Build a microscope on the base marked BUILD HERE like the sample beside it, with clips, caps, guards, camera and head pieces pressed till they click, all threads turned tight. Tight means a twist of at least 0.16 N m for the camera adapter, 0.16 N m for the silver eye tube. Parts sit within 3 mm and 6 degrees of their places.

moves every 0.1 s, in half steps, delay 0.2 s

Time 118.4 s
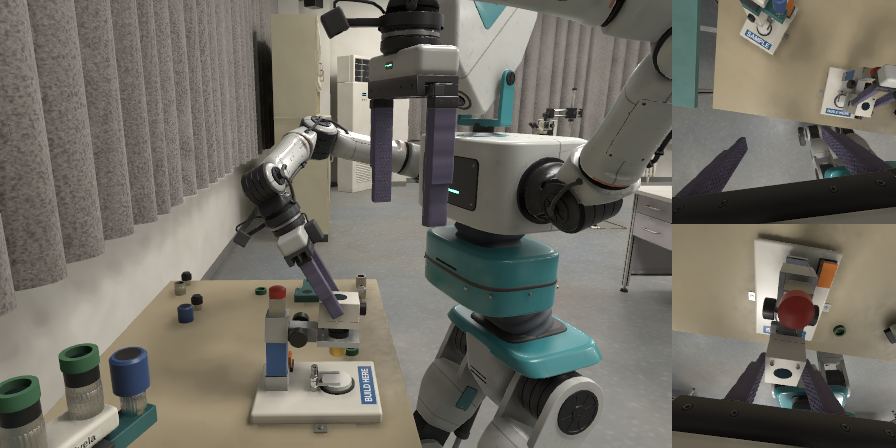C514 R502591457548587501498500600057e489517527 L521530388500600500469500595128e593481381

hold
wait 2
R500500500500502500500
R500504500
R500506500
R500506500500500497500
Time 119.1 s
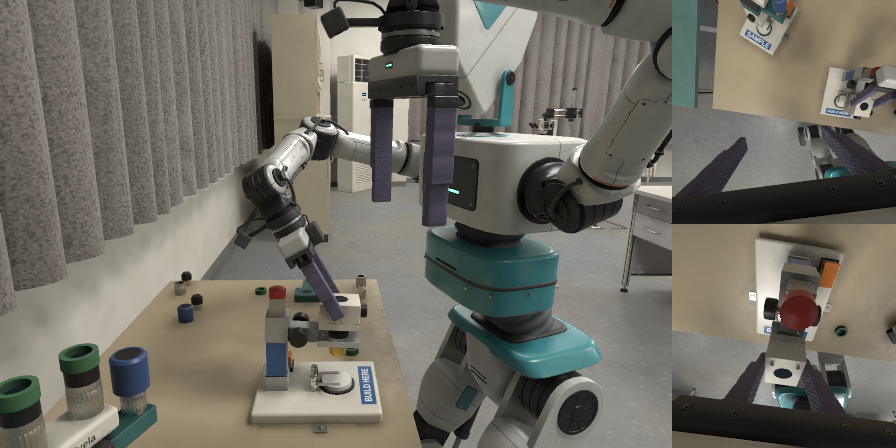C514 R502592457548588501499500600057e489517527 L521530388500600500469500595128e593481381

R500506500
R500508500
R500508500
R500508500
R498506499
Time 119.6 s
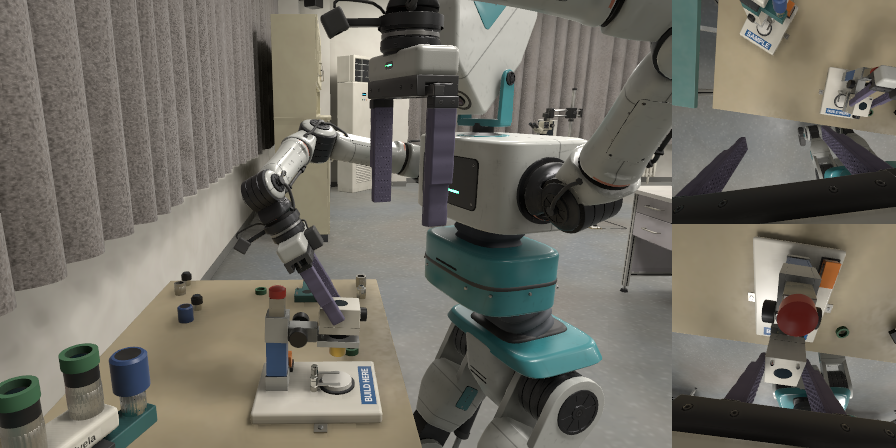C514 R502594457549587500499500600057e488519527 L521530388500600500469500595128e593481381

R498506499
R500506500
hold
hold
hold
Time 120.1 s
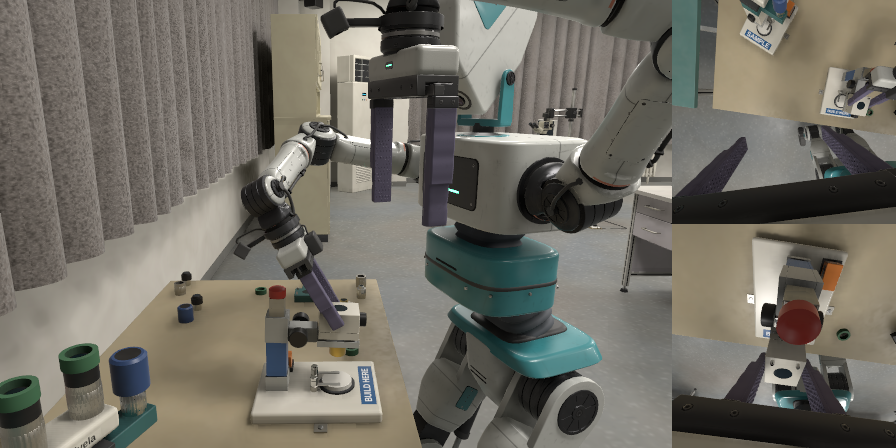C514 R502596457549587500499500600057e488520527 L521530388500600500469500595128e593481381

R500500500
R500504500
R500508500
R500512500
R499516502
R499520502
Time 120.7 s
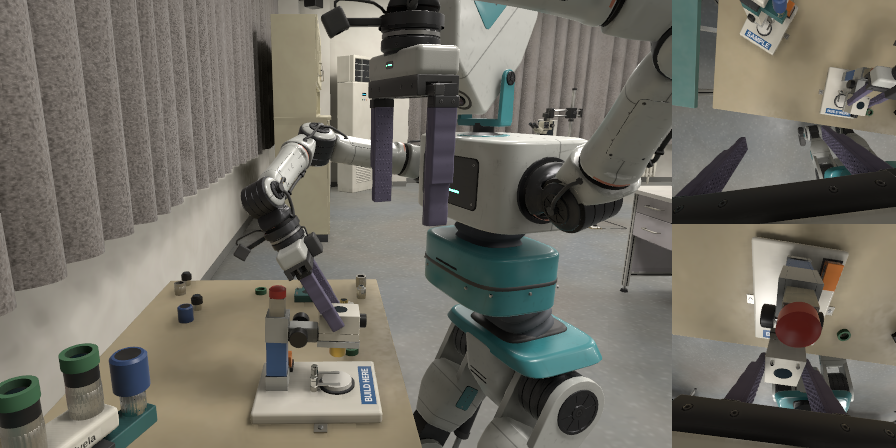C514 R502597457549587500499500600057e488520527 L521530388500600500469500595128e593480381

R499524502
R499528502
R499532502
R497536500
R496540502
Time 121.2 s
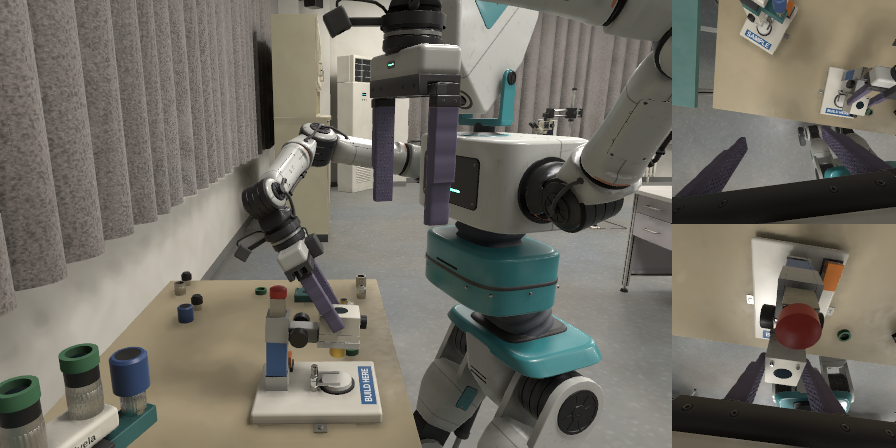C514 R502597457549587500499500600057e488520526 L521530388500600500469500595128e593480381

R496544502
R496500499500500500500
R497500500
hold
L502498501
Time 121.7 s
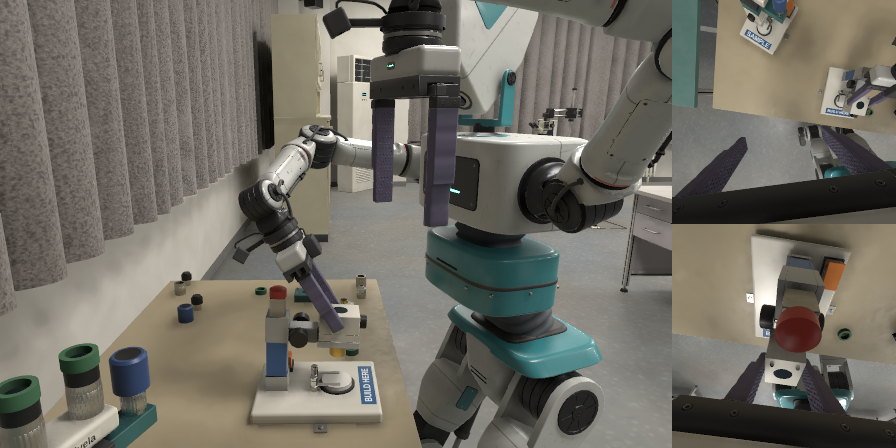C514 R502597457551586500499500600057e488521527 L520530388500600500469500595128e593481381

hold
hold
R500498500500500500500
hold
R500500500
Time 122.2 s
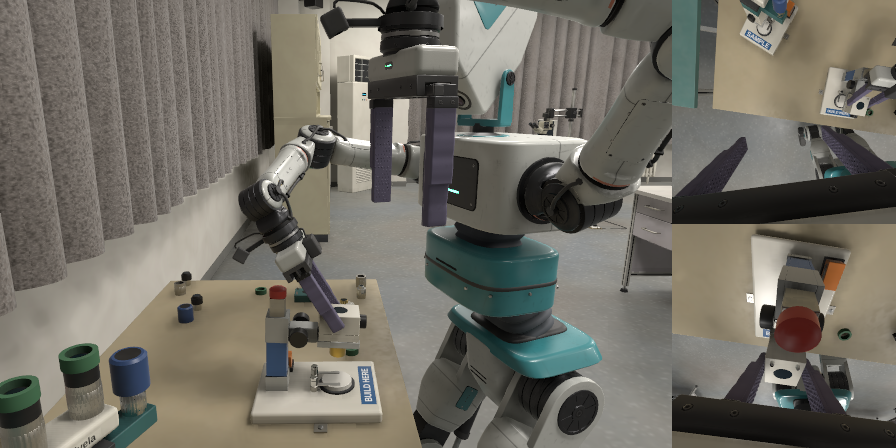C514 R502597457551586500499500600057e488521526 L521530388500600500469500595128e593481381

hold
R500498500500500500500
hold
hold
hold
R500500500500500500517
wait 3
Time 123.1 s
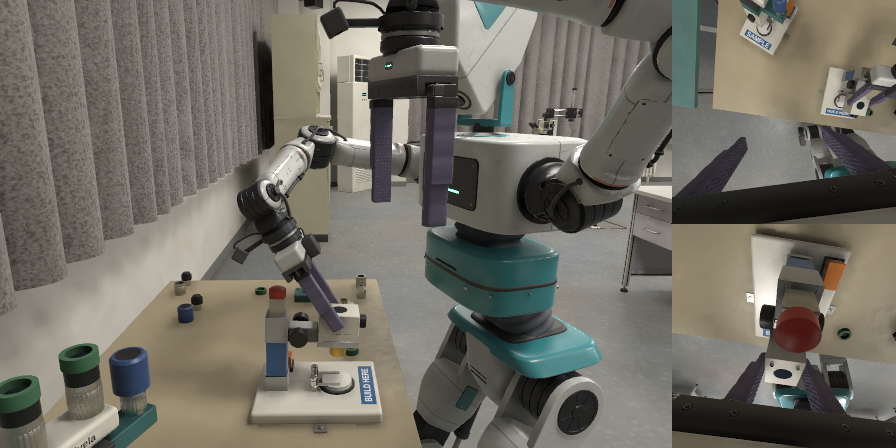C514 R502597457552586500499500600059e488522526 L521530388500600500469500595128e593481381

hold
R500498500500500503500
R500490500501500506500
R499468502501500506500
R499444502
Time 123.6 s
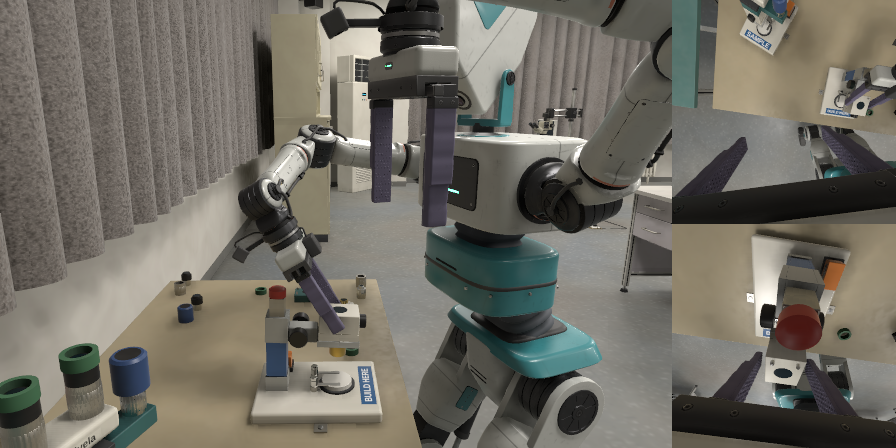C514 R502596457551586501499500600074e488521526 L521530388500600500469500595128e593481381

R500436500
R501440498
R500458500
R500478500
R500492500
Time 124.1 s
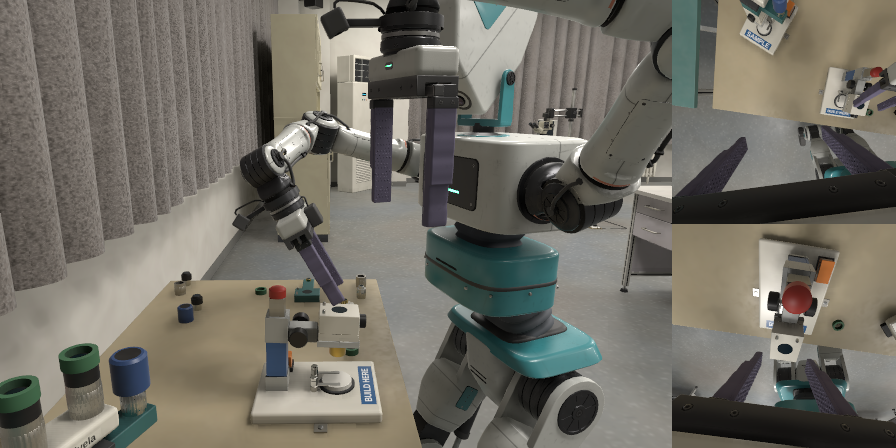C514 R502582457549587501499500600074e489513528 L521530388500600500469500595128e593481381

hold
hold
B496500499
B485500495
B472500489
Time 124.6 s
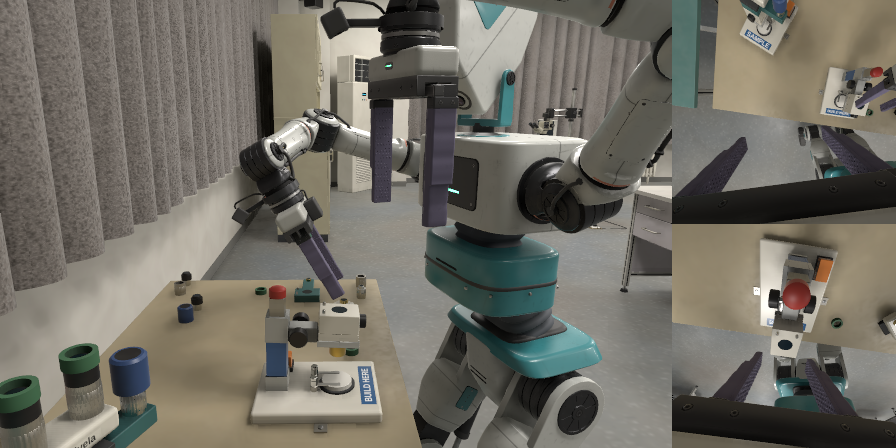C514 R502580457549587501499500600074e490512528 L521530388500600500469500595128e594481381

B466500487
B471500490
R498500499 B486500495
hold
hold
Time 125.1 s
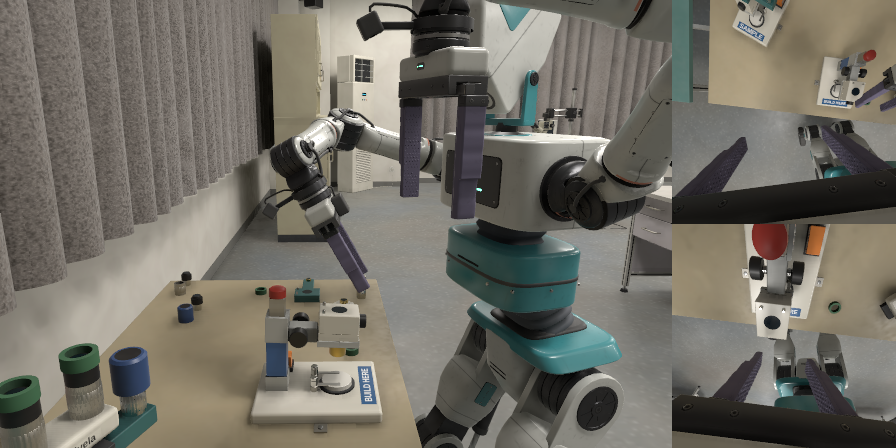C514 R514580465549587499502500600074e503512535 L531530395500600500473500596128e602481385

hold
hold
hold
hold
R498500506500498500518
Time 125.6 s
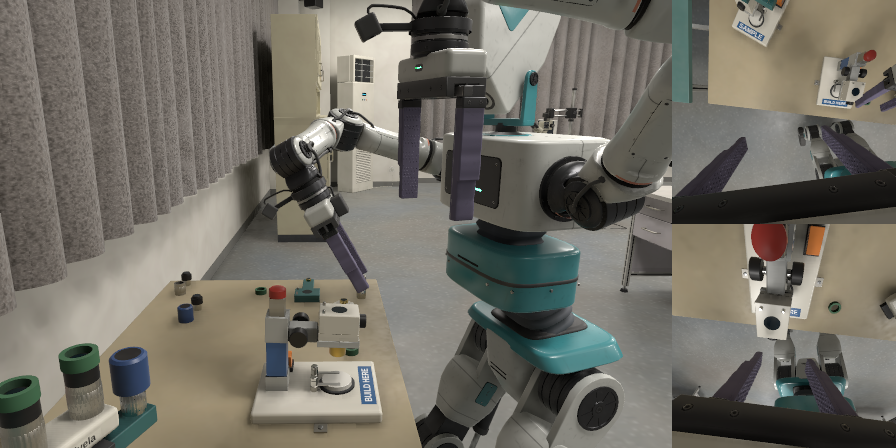C514 R513580464549587499502500600074e504512535 L530530394500600500473500596128e602481385

R495500519500492503500
R486500546501482506500
R478502575500472510500
R470502601498462512500
R466500616497456513500
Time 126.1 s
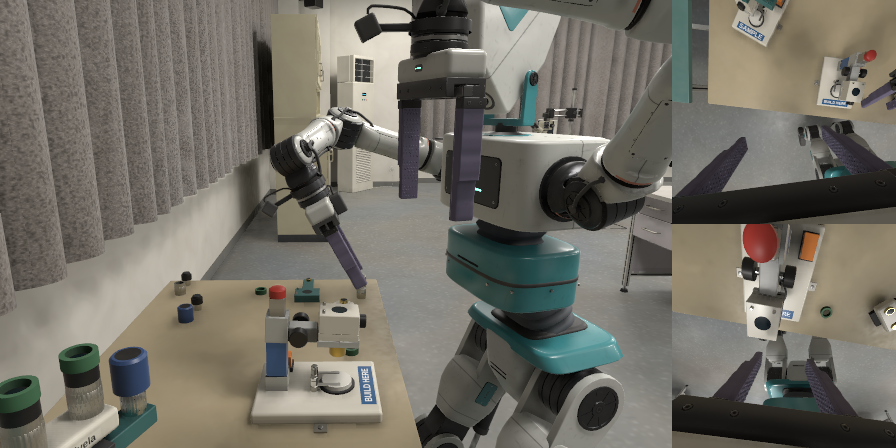C514 R510581474545589505489500599089e503510541 L530530394500600500473500596128e602481385

R463500622496452515500
R462500621494452513500
R463502619494452513500e513486595
R463504619494452513500
R463512619493452512500
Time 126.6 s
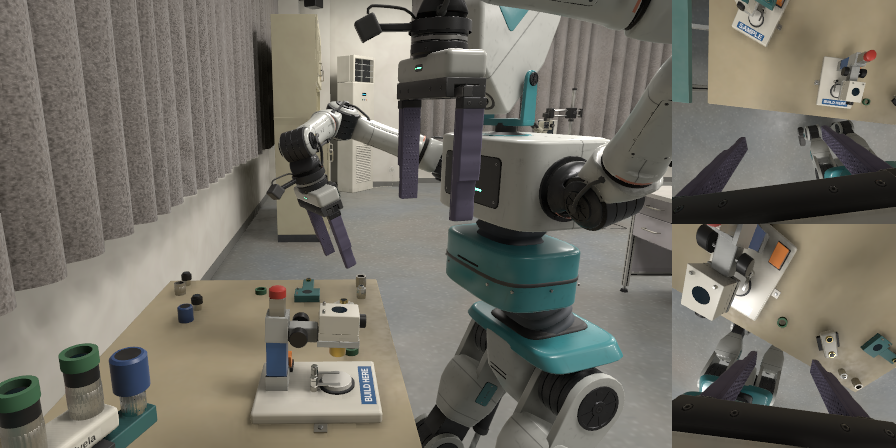C514 R500581507527595516447501585092e504506567 L530530394500600500473500596128e602481385

R463526616491454511500
R465546608491456508500
R467564602491458508500e536540593
R469574599491458508500e542542588
R472576596491460505500
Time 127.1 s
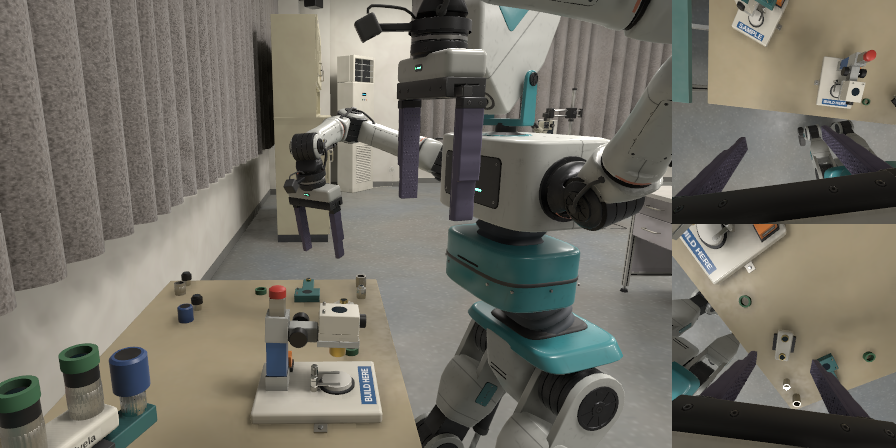C514 R491591538510598515416500555092e512514596 L530530394500600500473500596128e602481385

R473576594489460504500
R472576593489460504500
R472576593489460504500
R473574591489462504500
R477562579490468502500
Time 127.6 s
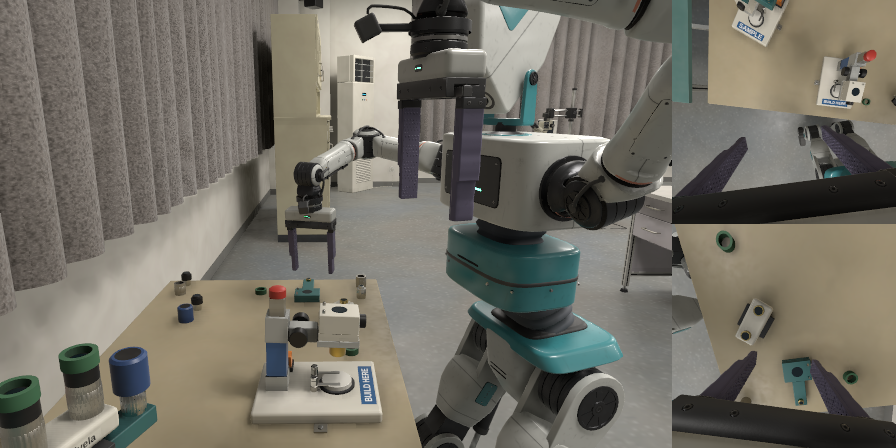C514 R483612564502600506402500520092e527527617 L530530394500600500473500596128e602480385

R481548562492474501500
R490530538496482502500
R496514517499492502500
R499504504500498500500
hold
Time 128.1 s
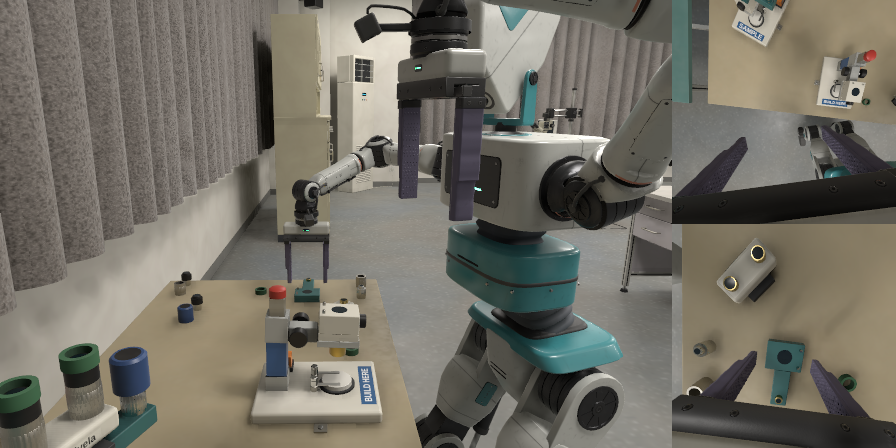C514 R479624578500600500400500499092e535533622 L530530394500600500473500596128e602480385

R500500500
hold
R500502500
R500512500
R500526500
R500544500
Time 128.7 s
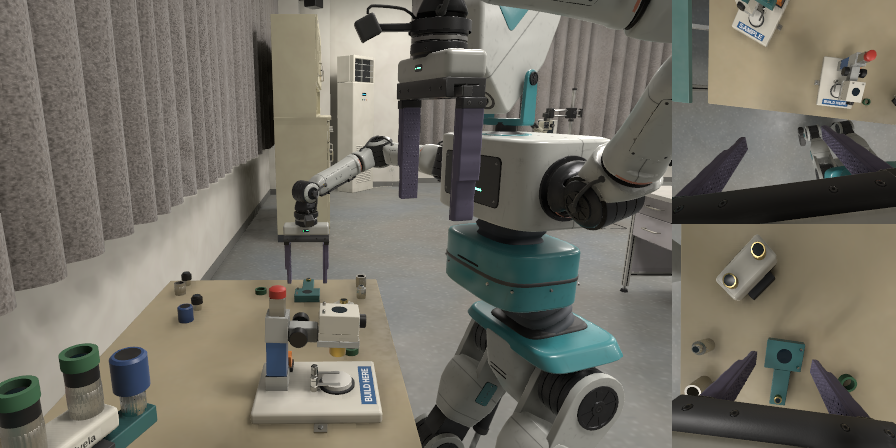C514 R479625578500600500400500499092e535533622 L530530394500600500473500596128e602480385

R499552502
R499542502
R500524500
hold
hold
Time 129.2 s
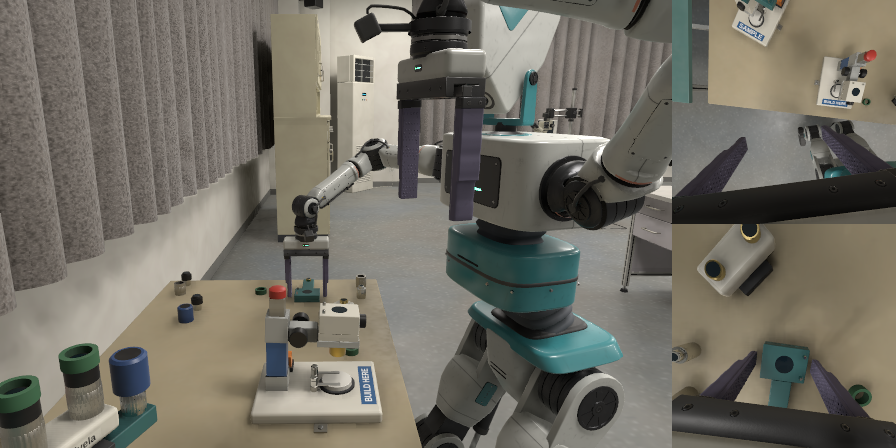C514 R479636579500600500400500499092e532535620 L530530394500600500473500596128e602480385

hold
R498500499500500500460
R498500499500500500460
R500500500500500500460
hold
R500500500500500500460
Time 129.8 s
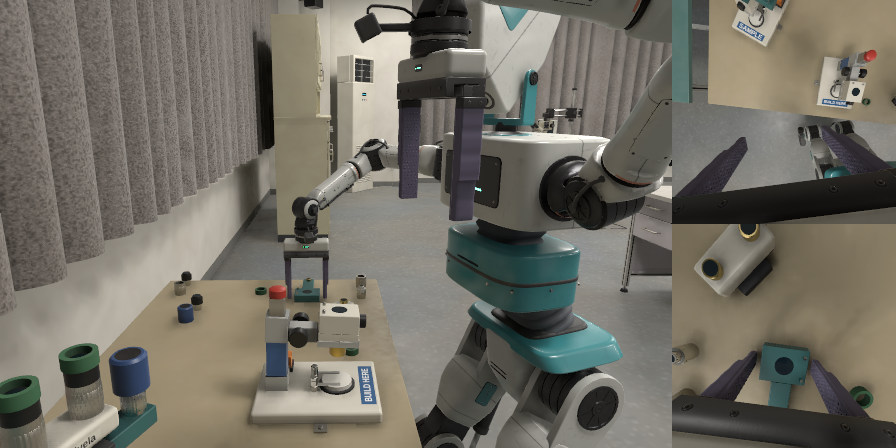C514 R479636578500600500400500499086e531535620 L530530394500600500473500596128e602480385

R500500500500500500490
R500500500500500500490
R500500500500500500490
R501494496
R502484488
R505460468
R512428440
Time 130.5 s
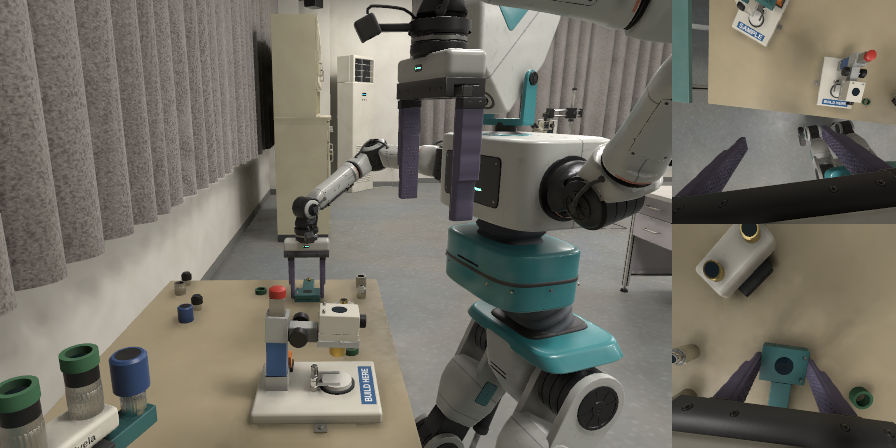C514 R479634577500600500400500499073e532534620 L530530395500600500473500596128e602480385

R516410416
R518408404500500500500
R519412400
R519412400499500502500e457460458
R519412400
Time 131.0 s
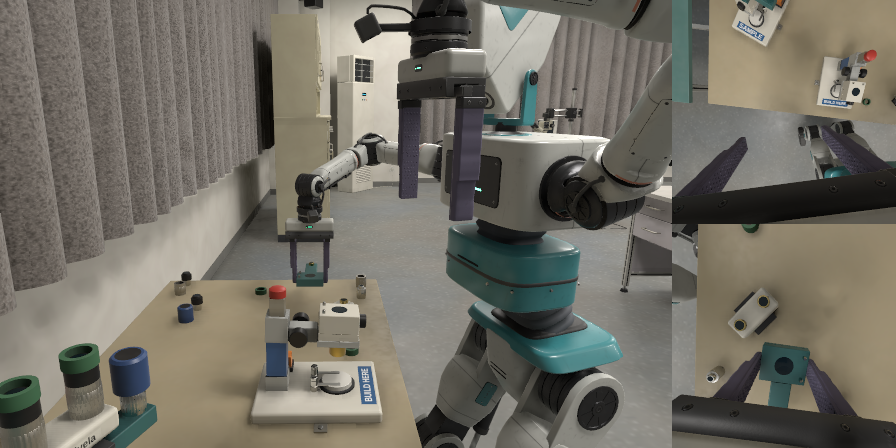C514 R483614558499600500400499499073e528530617 L530530394500600500473500596128e602480385

R521412401
R520414398500498500500
R520418395
R522432389500500503500e458448412
R523452382e461454402
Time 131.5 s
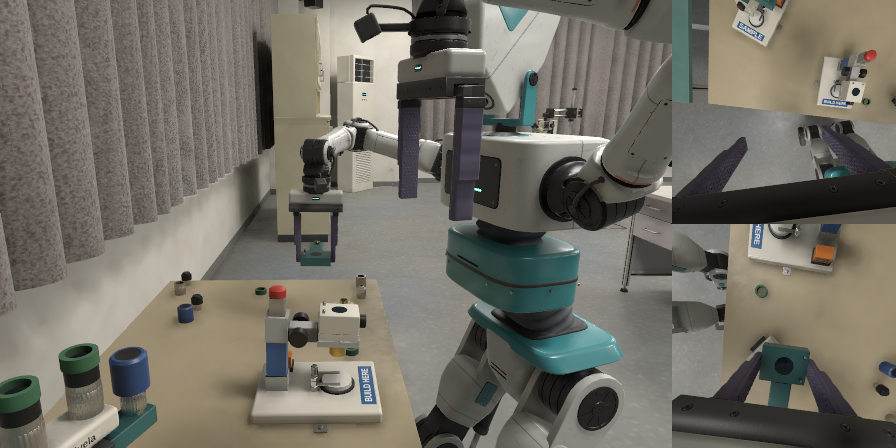C514 R489588527498600500400498498073e513516598 L530530395500600500473500596128e602481385

R523474375e465462390
R523490372
R523498372499500502500
R526500372
R525500374497498503500
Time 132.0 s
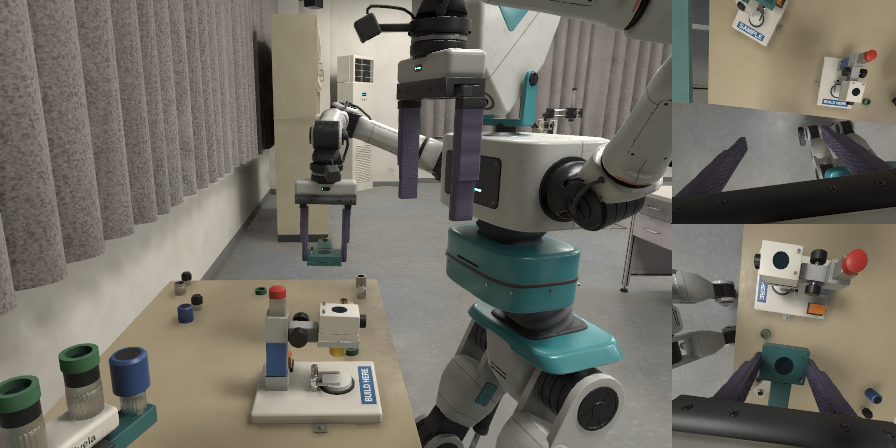C514 R495581496497600501400497499073e505507573 L530530394500600500473500596128e602481385

R523500375
R519506390497500503500
R516518410
R509524438499500502500
R504522467
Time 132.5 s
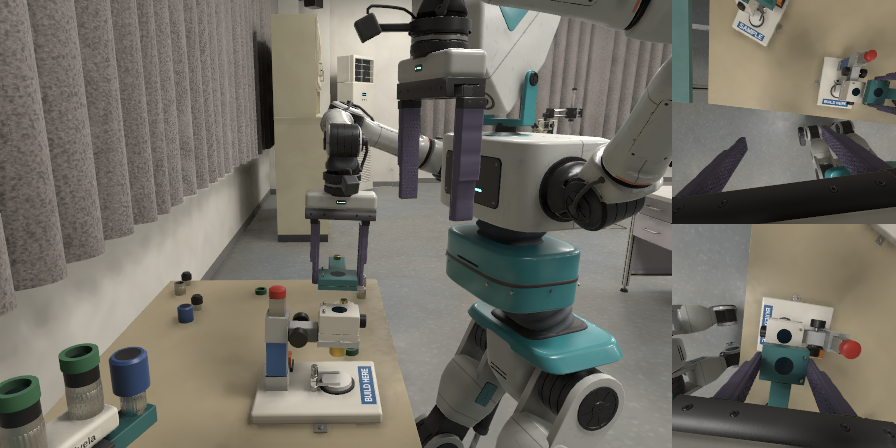C514 R502582464496600501400496498073e504508540 L530530394500600500473500596128e602481385

R500514487
hold
hold
R499500502
hold
R500500500
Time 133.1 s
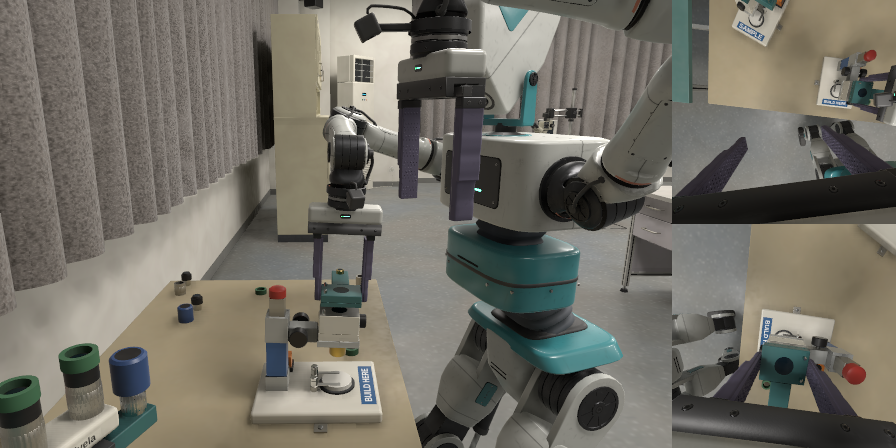C514 R502586457495600500400495499073e506511531 L530530394500600500473500596128e602481385

R500500500
R500502500
R500506500502500501500
R499508502
R499506502
R500506500
R500508500e502498494
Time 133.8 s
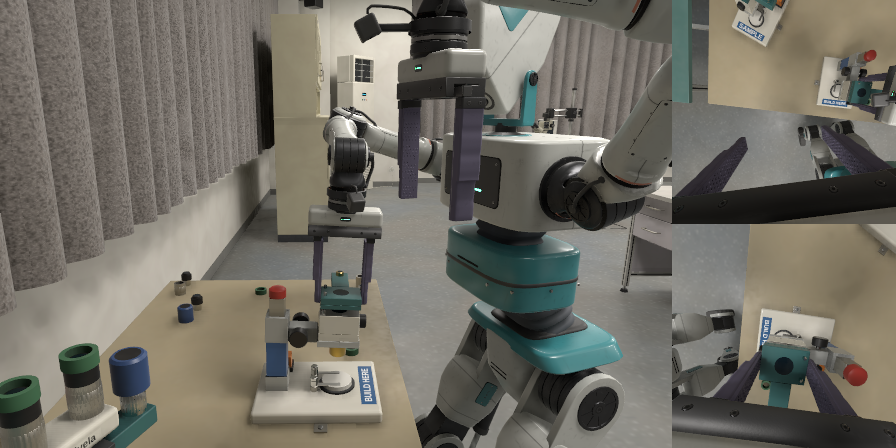C514 R502587457495600501400495498073e506511531 L530530394500600500473500596128e602481385

R500508500
R500506500
R500504500501500498500
hold
hold
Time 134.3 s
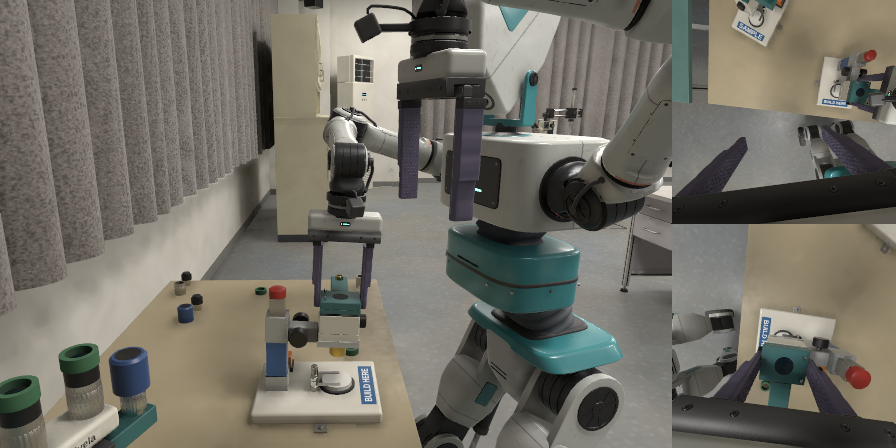C514 R502590457494600501400494499073e506511531 L530530394500600500473500596128e602481385

hold
R500500500
R500506500
R500510500
R499512502
R499516502
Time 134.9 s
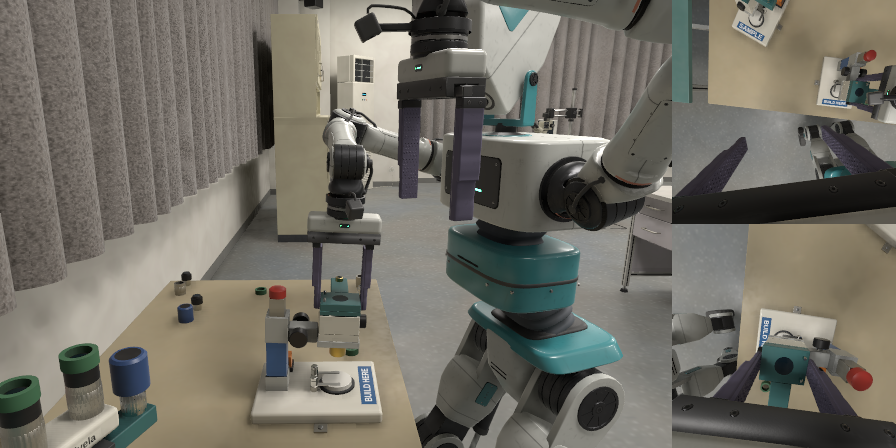C514 R502590457495600501400495499073e505512531 L530530395500600500473500596128e602481385

R499520502
R497524503
R497528503
R497532503
R497536503
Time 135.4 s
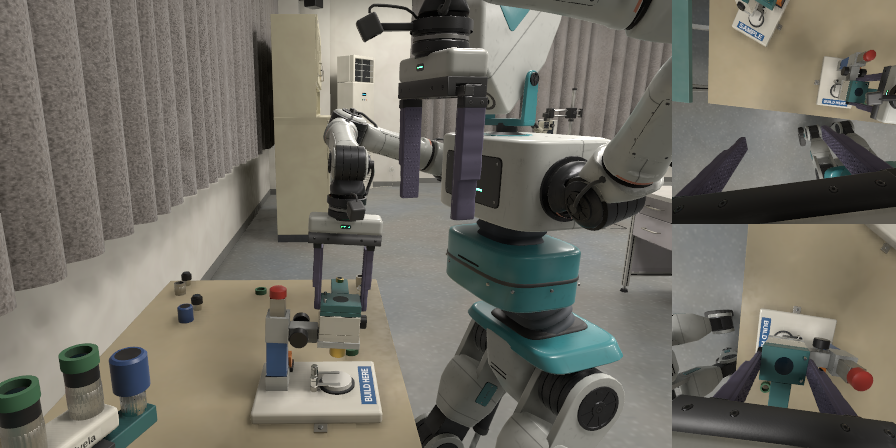C514 R502591457494600501400494499073e505512530 L530530395500600500473500596128e602481385

R496540502
R496544502
R496502499501500498500
hold
R497504500
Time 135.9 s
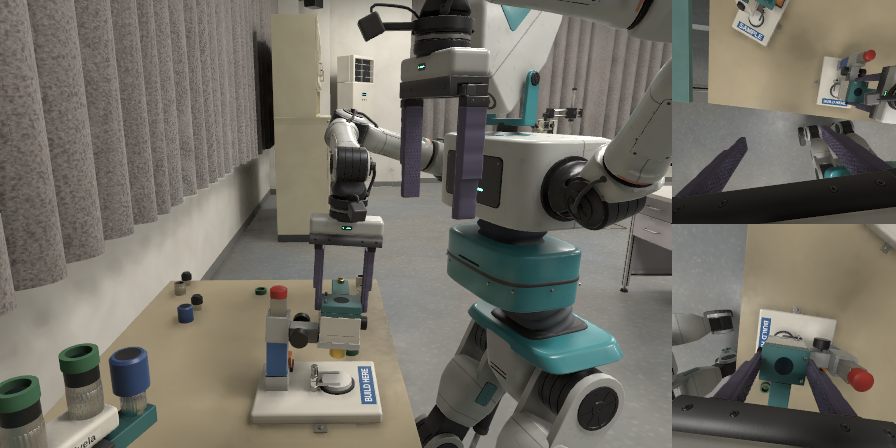C514 R502591457495600501400495499073e505512530 L530530395500600500473500596128e602481385

hold
hold
hold
R500500500500500500500
hold
hold
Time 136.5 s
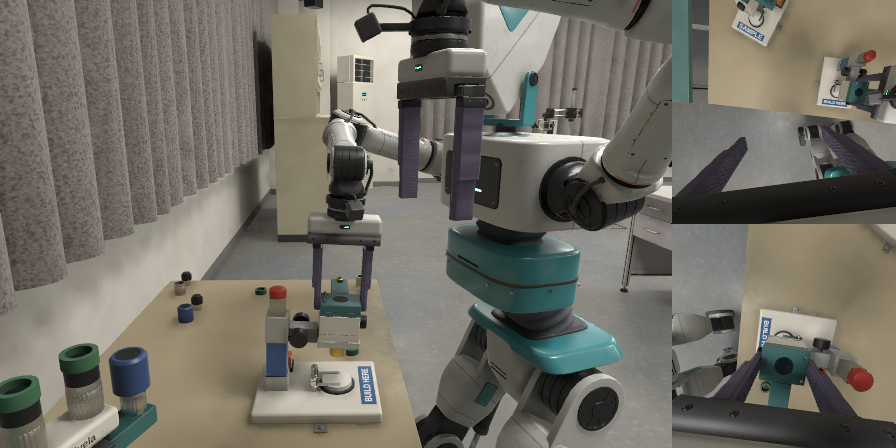C514 R502591457495600501400495499073e505512530 L530530395500600500473500596128e602481385

hold
R500498500
hold
hold
hold
R500500500500500500517
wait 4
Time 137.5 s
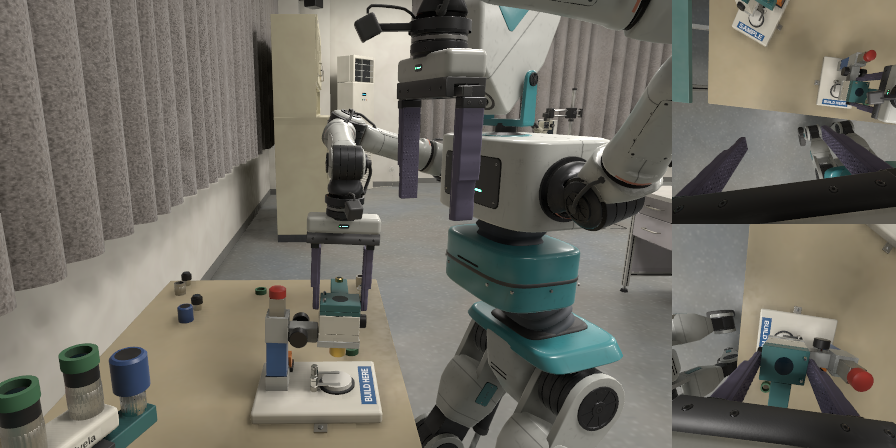C514 R502590457496600500400496498090e505513531 L530530394500600500473500596128e602481385

R500496500
R500488503502500501500
R500466516
R504440534500498500500
R508434563
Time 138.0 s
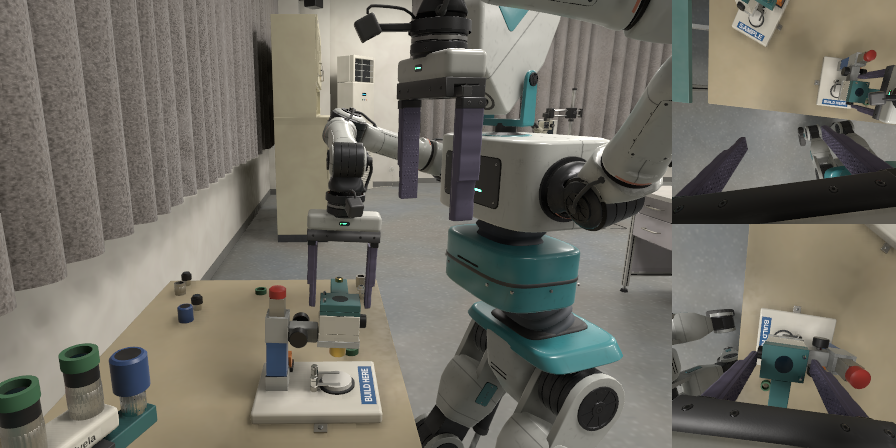C514 R502587458495600501400495498090e506510532 L530530394500600500473500596128e602481385

R513448590501496498500
R515468609501494498500
R514488619501494498500
R516498623501496496500
R516500623501496496500e513506621
